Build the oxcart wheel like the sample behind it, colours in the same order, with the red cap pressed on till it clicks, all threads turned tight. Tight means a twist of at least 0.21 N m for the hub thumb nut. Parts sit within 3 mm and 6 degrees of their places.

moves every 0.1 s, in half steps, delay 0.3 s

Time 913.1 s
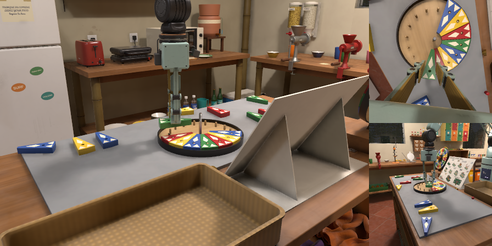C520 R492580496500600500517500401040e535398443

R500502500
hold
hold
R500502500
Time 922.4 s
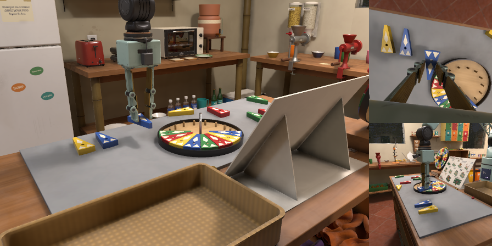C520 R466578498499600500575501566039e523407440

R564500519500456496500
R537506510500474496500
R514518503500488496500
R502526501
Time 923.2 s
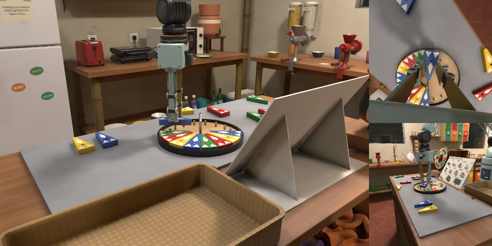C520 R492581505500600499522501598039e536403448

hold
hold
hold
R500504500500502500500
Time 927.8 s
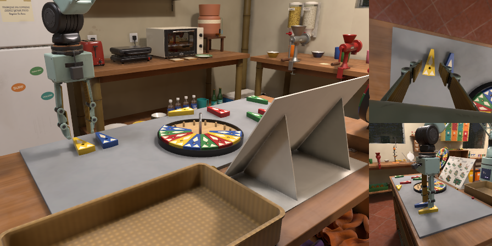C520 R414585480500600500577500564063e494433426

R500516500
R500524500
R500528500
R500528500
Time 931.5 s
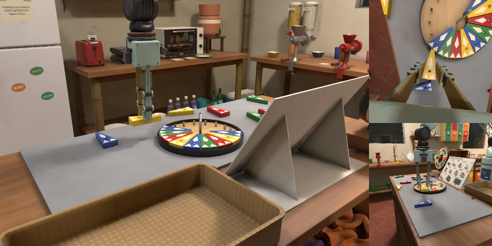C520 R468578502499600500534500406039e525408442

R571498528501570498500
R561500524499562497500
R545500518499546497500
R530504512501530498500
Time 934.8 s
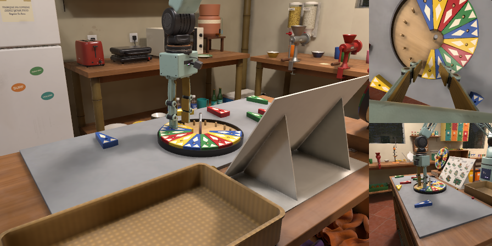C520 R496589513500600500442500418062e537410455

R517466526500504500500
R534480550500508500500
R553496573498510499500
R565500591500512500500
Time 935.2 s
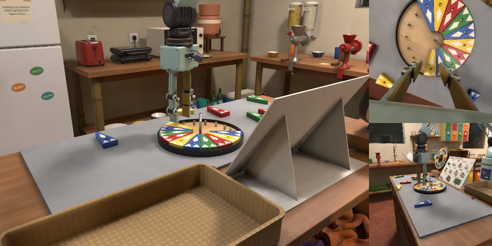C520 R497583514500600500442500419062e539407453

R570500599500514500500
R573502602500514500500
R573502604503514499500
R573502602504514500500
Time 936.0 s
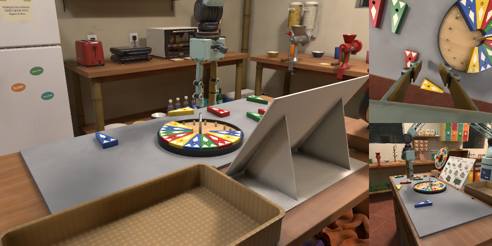C520 R524581553499600499428499431062e559417472

R522520530
R508518512
R499512504
hold
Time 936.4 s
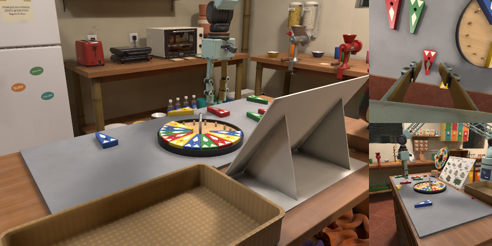C520 R535583568499600498423498437062e567427481

hold
hold
R501504498
R501508498
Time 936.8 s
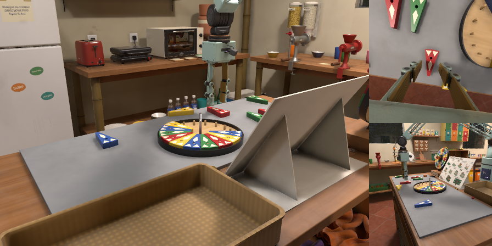C520 R535585569499600500423499437062e568429482

R500516500
R500524500
R500530500
R500528500
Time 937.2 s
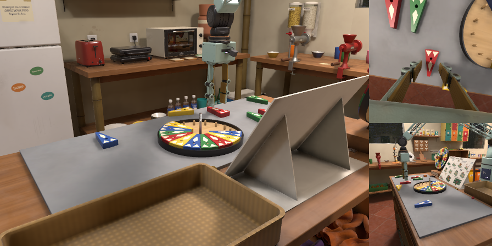C520 R535586569500600500423500437062e567429482

R500520500
R500510500
hold
hold
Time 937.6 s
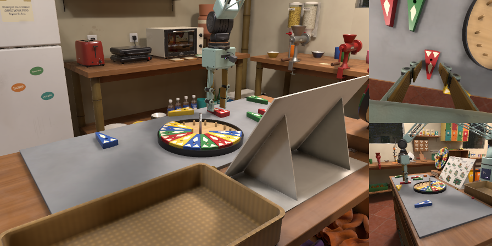C520 R535592569500600500423500437062e567432483

R500500500500500500466
hold
hold
hold
hold
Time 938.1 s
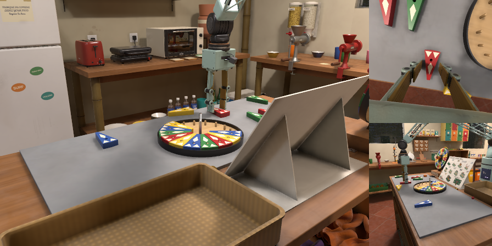C520 R535593569500600500423500437062e567433484

hold
hold
hold
R500492500
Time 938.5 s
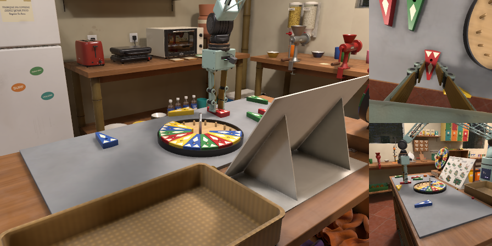C520 R535593569500600500423500437039e567433484

R500480500
R497456497500496500500
R495438491500486500500
R488438482499470497500
R481452473499452497500
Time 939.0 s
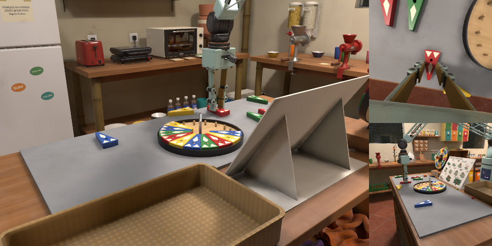C520 R535591569500600500423500437039e567432483

R474476462498436499500
R472490457498428499500
R470500456498424499500
R468502455498422499500
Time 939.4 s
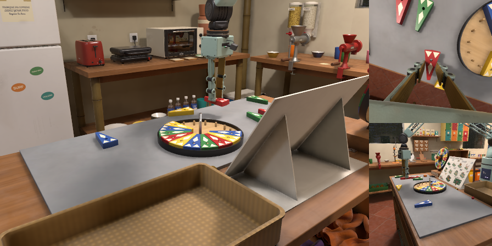C520 R533579565500600501439501421039e566422478

R470500456498422499500
R471500454498422499500
R471498454497422501500
R470498456497424501500
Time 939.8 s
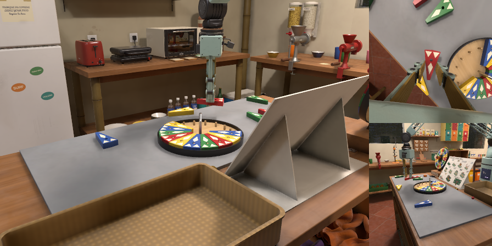C520 R526578556500600501492501400039e562416473

R468500455498424499500
R468502455498422499500
R471498454498422499500
R470498456498422499500
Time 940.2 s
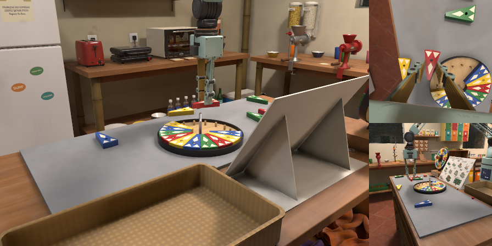C520 R520578546500600501549501413039e557412468

R470500456498422499500
R468500455498422499500
R471500454497422501500
R471498454497424501500
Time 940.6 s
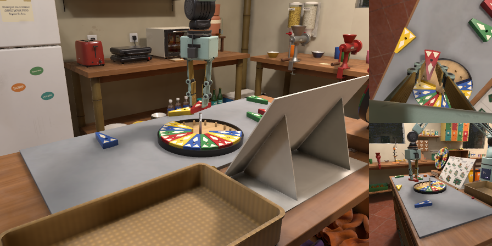C520 R513578536500600501590500456039e552409463

R472500457498426499500
R472500461498432499500
R480500470498448499500
R488502480499466502500
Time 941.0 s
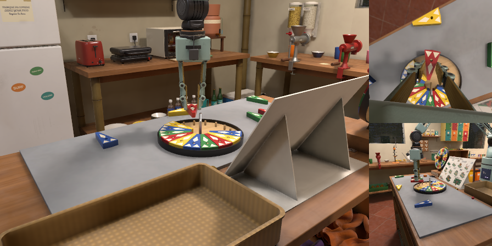C520 R507578526500600501599500514039e548406458

R496514490499484502500
R499524497
R498524499
R500516500500500500500
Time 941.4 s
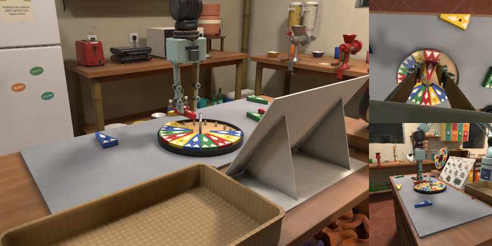C520 R502578519500600501586499552039e544404454

hold
hold
hold
R500502500
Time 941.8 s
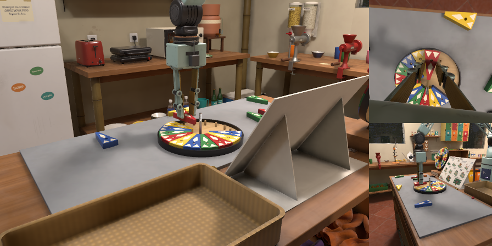C520 R502583519500600500585500553039e543407456

R500504500
R501508498
R501512498
R500516500
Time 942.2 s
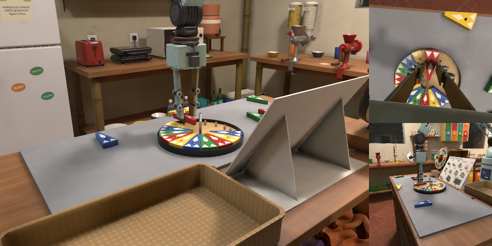C520 R502583519500600500585500553039e543407456

R500518500
R500516500
R500514500
R500508500
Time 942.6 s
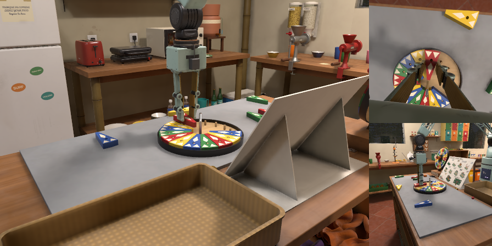C520 R502586519500600500585500553039e542409457

R500504500
hold
R500500500
hold
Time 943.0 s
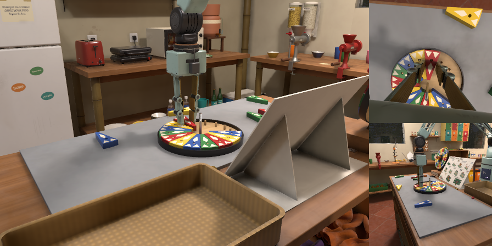C520 R502589519500600500585500553039e542411458

hold
R500500500500498500523
hold
hold
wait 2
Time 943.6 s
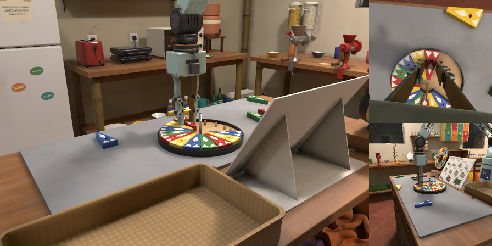C520 R502589519500600500584500554043e542411458

hold
R500494500
R500486500
R503472503
R509462510
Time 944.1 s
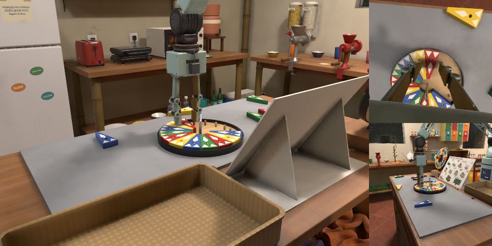C520 R502589519500600500584500554062e542411458

R526466527
R548482552
R567496574
R579500588500498500500
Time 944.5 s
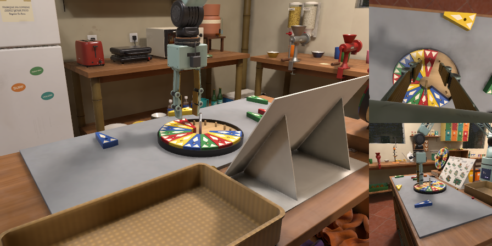C520 R503582520500600501584500554062e544407457

R586502592500498500500
R589502596500498500500
R590500598
R589500596503498499500
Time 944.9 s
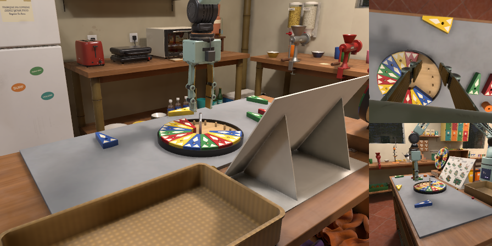C520 R518581537500600500584500555062e554409464

R589502596
R589502596504498500500
R588502598
R588500598503498497500
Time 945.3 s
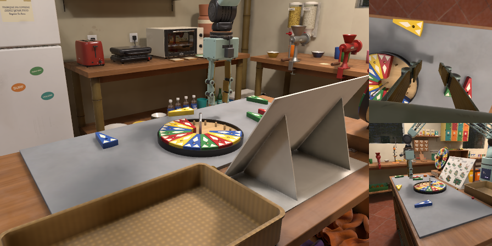C520 R538581558499600498583502556062e567417475

R588500598503498497500
R588502598505498498500
R589502596504498500500
R588502598504498500500
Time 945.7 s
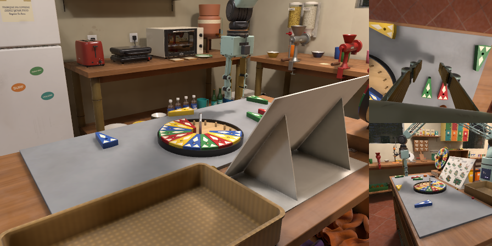C520 R557581579499600498582502557062e580427485

R586504597
R581504593505498498500
R568508577
R551518557
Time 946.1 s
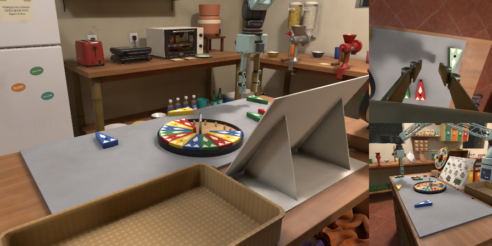C520 R577581600499600498581502559062e592444495

R527522535
R510522517
R500514506
hold
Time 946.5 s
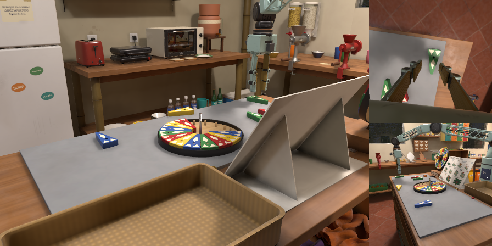C520 R590583614499600498581502559062e602465502

hold
hold
hold
R500504500
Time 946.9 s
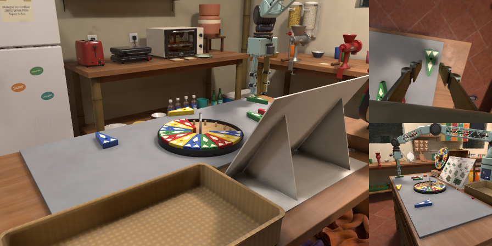C520 R591585615500600500581500559062e602469502

R500508500
R500516500
R498524499
R498528499
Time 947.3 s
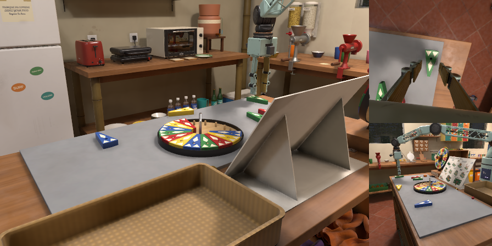C520 R591586615500600500581500559062e602468502

R499528502
R501518503
R500510500
hold
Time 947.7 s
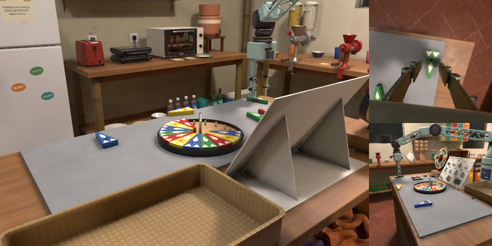C520 R591591615500600500581500559062e602471503

R500502500500498500466
hold
hold
hold
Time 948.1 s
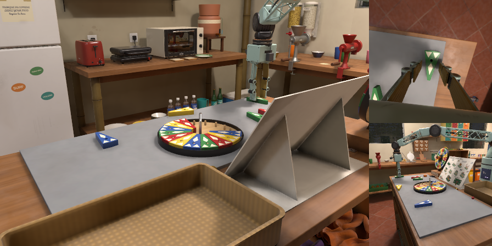C520 R591593615500600500580500559062e602473503

hold
hold
hold
hold
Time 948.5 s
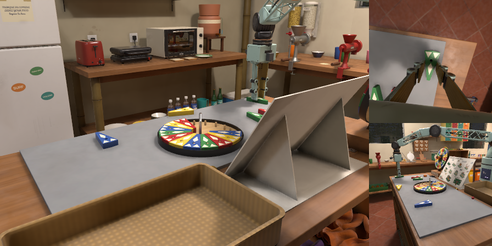C520 R591593615500600500580500560041e602474503

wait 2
R500492500
R498482499
R494458493500502500500
R488440487
R471434465500504500500
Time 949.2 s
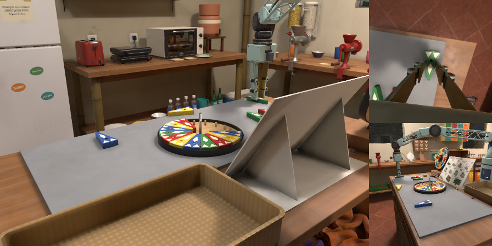C520 R591592615500600500580500560040e602473503

R451450444498508499500
R432470421498512499500
R422488411498512499500
R419496405496514500500
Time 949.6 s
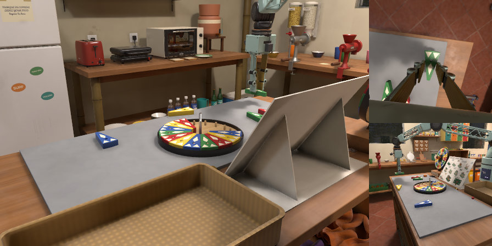C520 R586581610500600501582500558040e600459500

R417498405496514500500
R417498405496512500500
R417500405496512500500
R417498406495514502500
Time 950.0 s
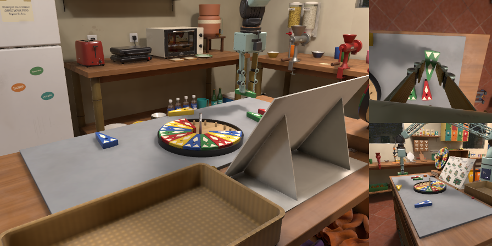C520 R569578591500600502587499549040e590435491

R417500406495514502500
R417500405496514500500
R417500406496514500500
R417500406496512500500
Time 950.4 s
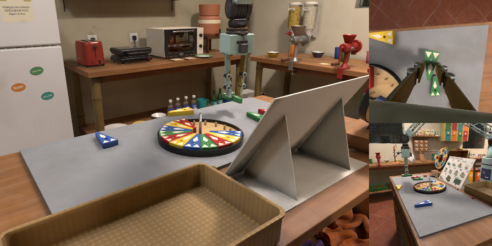C520 R552578570500600502592499540040e579420481

R417498406496512500500
R417500405496514500500
R419500407496514500500
R423500413497512503500
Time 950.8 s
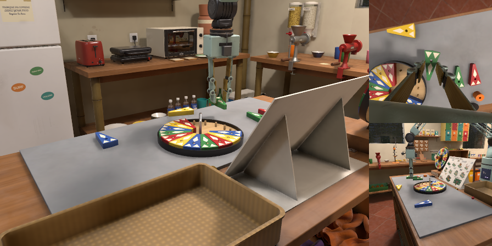C520 R534578549501600502595499530040e567411471

R428500422497510503500
R448500441497508501500
R465506463496506500500
R483516483
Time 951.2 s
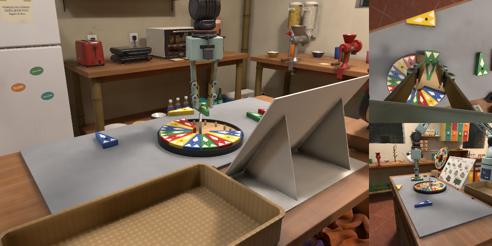C520 R517578529500600502598499521040e555405461

R494524498
R499524502
R499516502
R500506500
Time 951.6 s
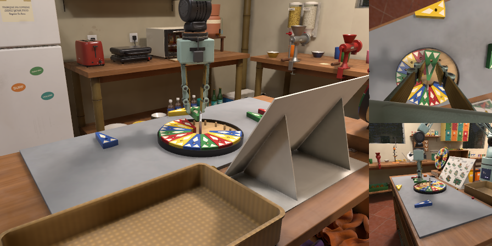C520 R510580521501600500599499517040e548404457

hold
hold
hold
R499502502
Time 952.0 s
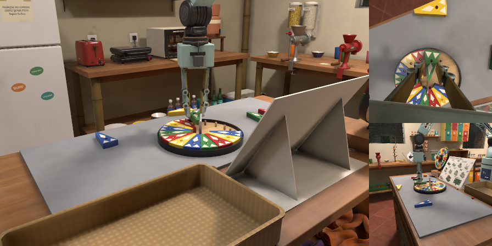C520 R510583522500600500598500517040e548406459

R499504502
R500508500
R502512501
R500516500
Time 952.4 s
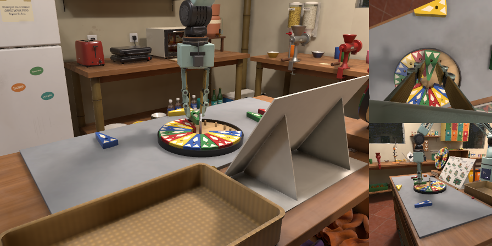C520 R510583522500600500598500517040e548406459

R500518500
R500516500
R500514500502500501500
R500510500
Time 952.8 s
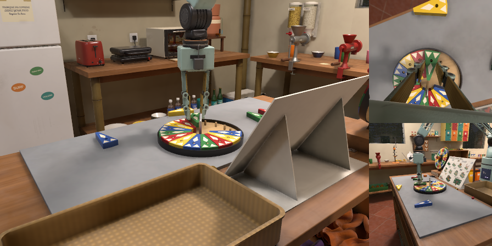C520 R510586522500600500598500517040e547408460

hold
R500500500
R500500500
hold
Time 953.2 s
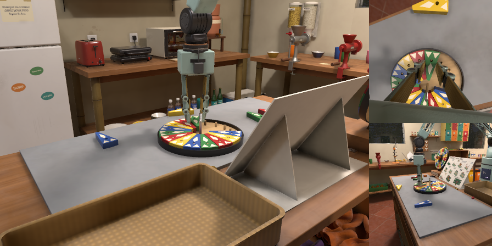C520 R510589522500600500599500517040e547410461

hold
R500500500500500500522
hold
hold
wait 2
